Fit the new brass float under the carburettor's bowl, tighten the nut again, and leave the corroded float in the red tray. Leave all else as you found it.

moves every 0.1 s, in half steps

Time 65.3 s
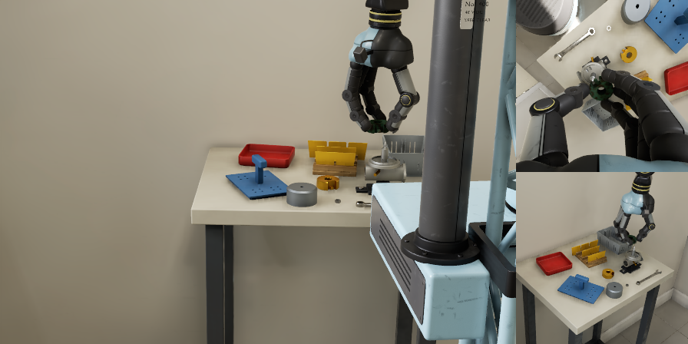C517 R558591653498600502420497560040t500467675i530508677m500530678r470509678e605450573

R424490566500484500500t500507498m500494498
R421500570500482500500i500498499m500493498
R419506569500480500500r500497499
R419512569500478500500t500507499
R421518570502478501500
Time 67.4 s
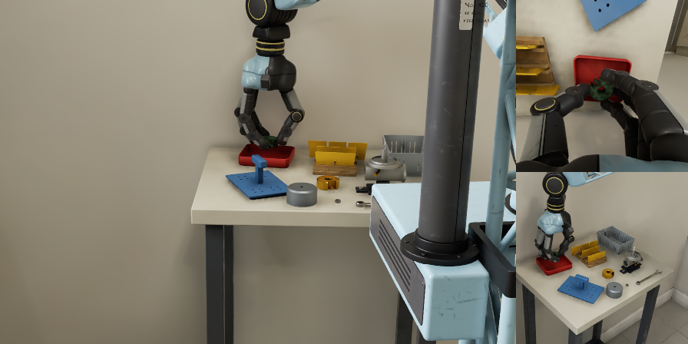C517 R507614697498600500401498516040t500467676i530507678m500530678r470508678e577499616

R499522496500508500500
R499528496e504512507
R501526498e507512506
R500520500
R500514500
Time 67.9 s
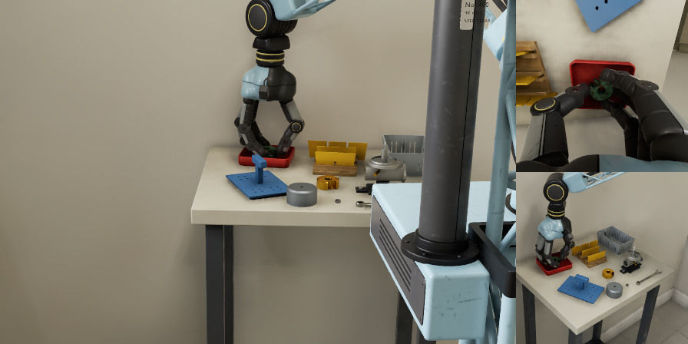C517 R507620697498600500402498519040t500467676i530507678m500530678r470508678e577501618

hold
R502500501
hold
hold
Rt500505498i500499499m500494498r500498499
Rt500502500i500500499m500498500r500499500
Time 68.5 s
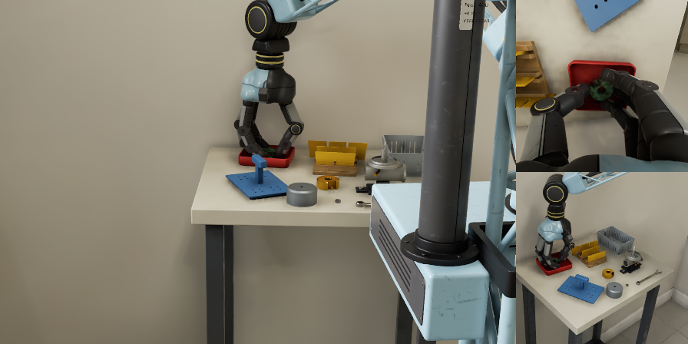C517 R507621697498600500402498519040t500467676i530506678m500530678r470508678e577502618

Rt500499500i500501500m500501500r500501500
hold
Rt500499500i500502501m500501500r500501500
Rt500499500m500501500r500501500
Rt500497500i500504500m500503500r500504500
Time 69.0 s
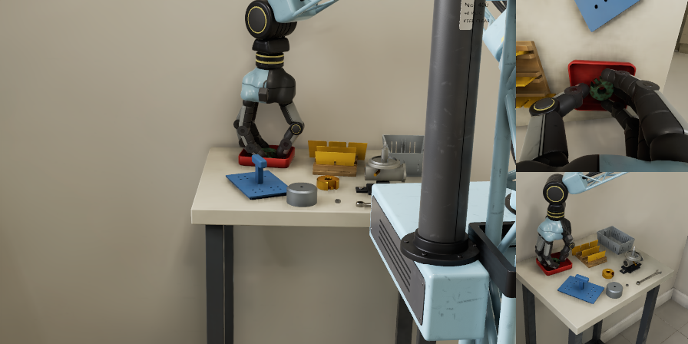C517 R507621697498600500402498519044t500465676i530508678m500532678r470510678e577502618

Rt500493500i500511500m500507500r500510500
Rt500492500i500516500m500508500r500516500
Rt500495500i500519500m500505500r500519499
Rt500498500i500516500r500516500
Ri500512500m500502500
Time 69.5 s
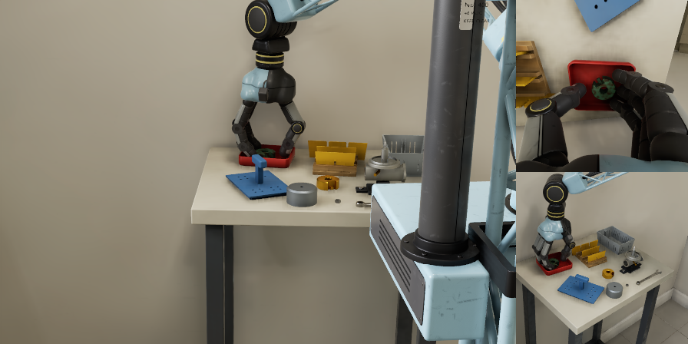C517 R507621697498600500402498519055t500459676i530527678m500537678r470530677e577502618

R500498500t500501500m500499500r500504501
R500480500t500505500i500503500m500496500
R503458497500504500500t500503500i500499500m500498500r500499500
R513442481500522500500t500505499i500497500m500498499r500497499
R528442460499546502500t500501500i500500501m500499500r500500499
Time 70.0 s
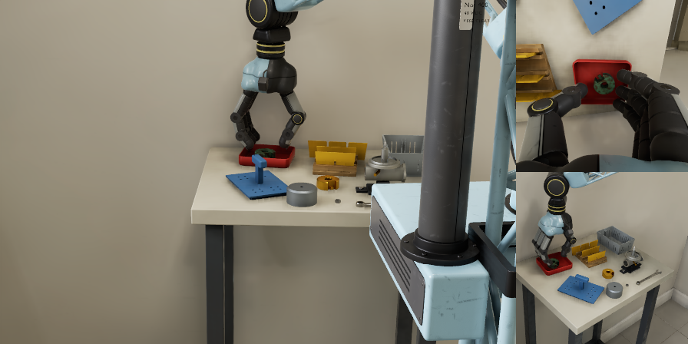C517 R508614695498600501403498525049t500463676i530533678m500535678r470533678e578496615

R542454439499568502500t500502500i500501500m500499500r500499500
R553470425500582500500r500502500
R555484422498588499500m500499500r500501501
R552492425498590499500
R553500427498590499500
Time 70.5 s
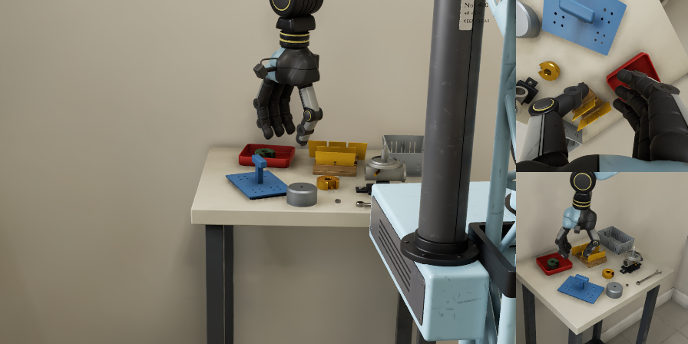C517 R520606678498600503444497582046t500464676i530533678m500534678r470534678e581474599

R551506427498590499500
R552512425498588499500
R553520425498586499500e490460452
R547530434498574499500
R537536448500558500500
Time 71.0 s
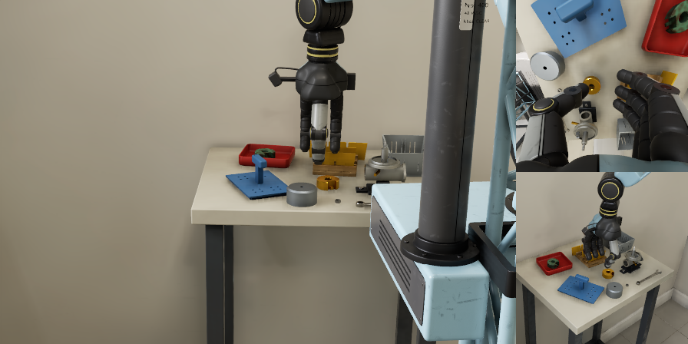C517 R533610659500600503517497599046t500465676i530533678m500534678r470534678e578462585

R523534469500538500500
R511528484498522499500
R505516497498510499500
hold
hold
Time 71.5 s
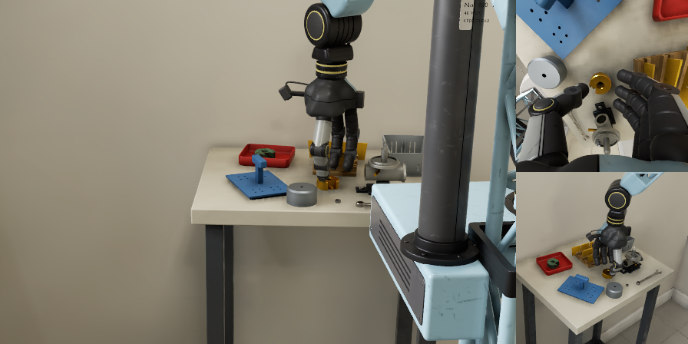C517 R537616655501600502537497593046t500465676i530533678m500534678r470534678e575462585

hold
hold
R498514499t500496500i500504500m500503500r500504499
R499528498t500494500i500506500m500506500r500506499
R499530498t500494500r500505500
R500520500
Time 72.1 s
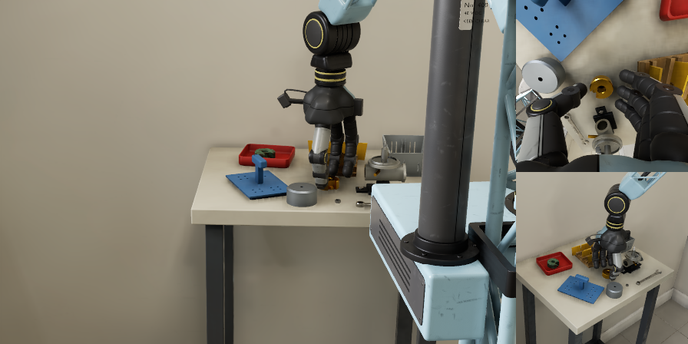C517 R536621654501600502536498593055t500460676i530538678m500538678r470538678e574464587

hold
Rr500501500
hold
hold
hold
Rt500501500i500499500m500498500r500498500
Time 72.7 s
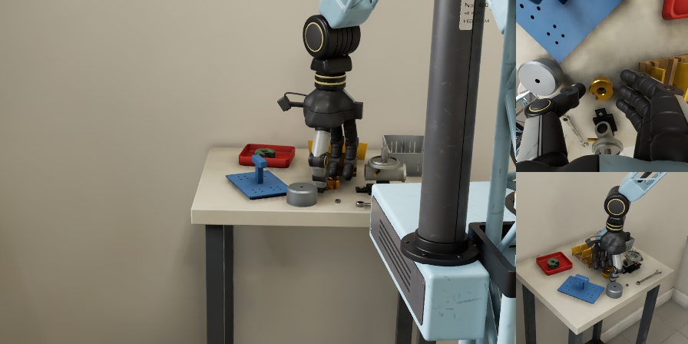C517 R536622654501600502536497593057t500459676i530539678m500539678r470540678e574464588

Rt500505500i500495500m500495500r500495500
hold
Rt500505500i500495500m500495500r500495500
Rt500505500i500495500m500495500r500495500
Rt500505500i500495500m500495500r500495500
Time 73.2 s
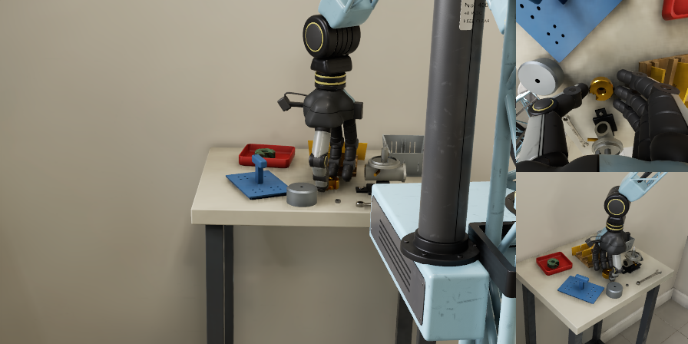C517 R536622654501600502536497593045t500465676i530532678m500532678r470533678e574464588

Rt500505500i500496500m500495500r500495500
Rt500505500i500496500m500495500r500495500
Rt500499500i500496500m500501500r500495500
Ri500496500r500495500
Ri500496500r500495500
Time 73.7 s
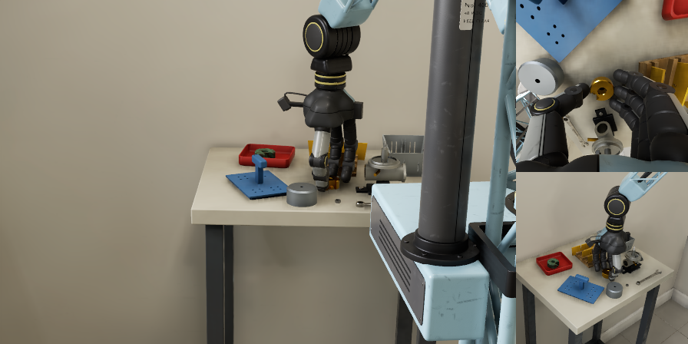C517 R536622654501600502536497593043t500466676i530527678m500532678r470525678e574464587

Ri500496500m500499500r500495500
Ri500496500r500495500
Ri500496500r500495500
Ri500496500r500495500
Ri500496500r500495500
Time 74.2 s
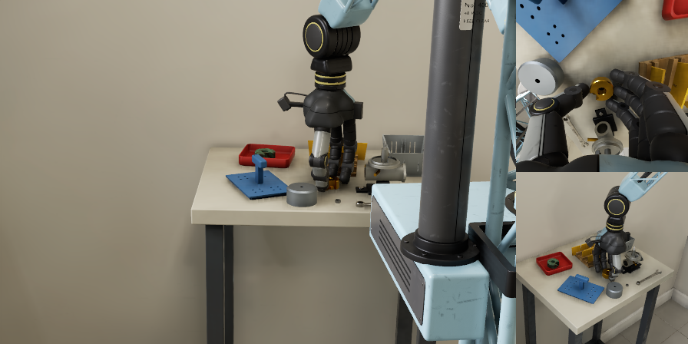C517 R536622654501600502536497593043t500465676i530521678m500532678r470518678e574464588

Ri500496500r500495500
Ri500496500r500495500
Ri500496500r500495500
Ri500496500r500495500
Ri500496500r500494500
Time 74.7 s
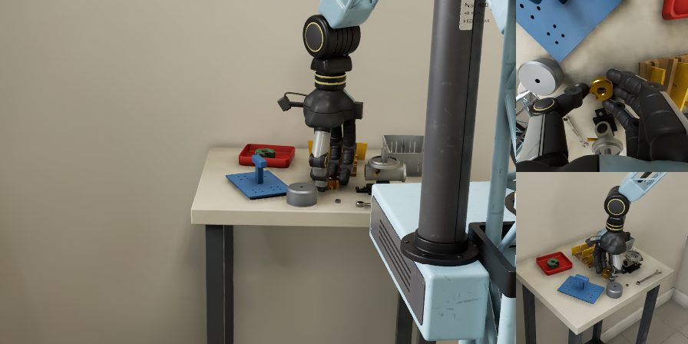C517 R536622654501600502536497593043t500465676i530515678m500531678r470512678e574464588

Ri500496500r500494500
Ri500496501
Ri500496500
Ri500495500
Rt500502500i500499500m500498500r500497499
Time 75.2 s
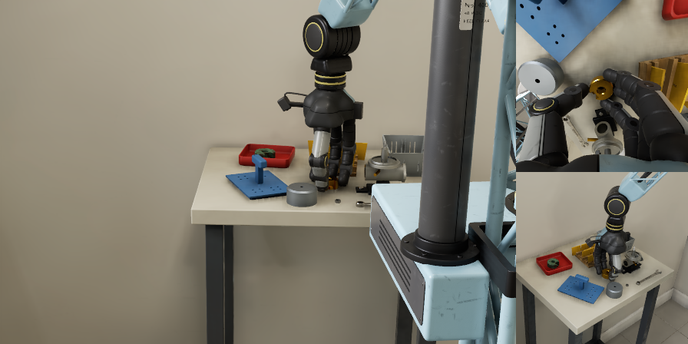C517 R536622654501600502536497593043t500465676i530509678m500531678r470508679e574464588

Rt500505499i500499499m500497499r500496498
Rt500506499
R500498500i500499499m500497499
R500480500t500506499r500496499
R502456499500502500500
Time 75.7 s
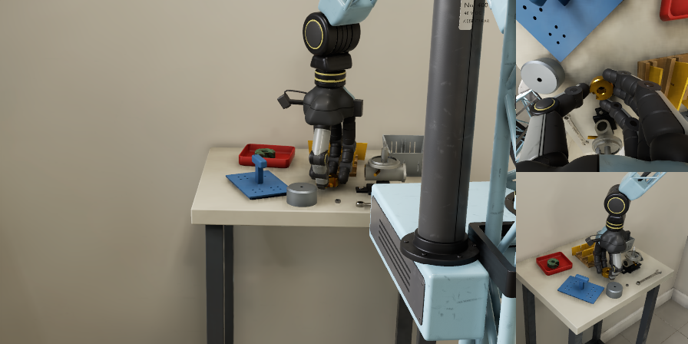C517 R536619654501600502536497593041t500466676i530509678m500530678r470506678e574464587

R509430496500508500500i500498500
R520414495500516500500
R539412492500524500500i500498499m500496499
R559418487500528500500t500506498r500496498
R575434483500530500500t500507498m500495499
